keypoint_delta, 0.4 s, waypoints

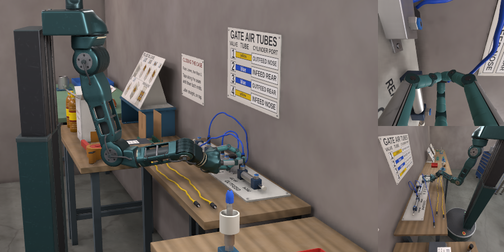R 186 609 2052, 94 1 34, 18 -87 -46, 5, tips 0 -6 147, 6 4 148, -16 9 152. Base. Camera 697, 0 23 97, 100 1 0

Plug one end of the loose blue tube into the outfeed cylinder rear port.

R500507499495524515505472488t500523482i468482468m542476462 B500500500
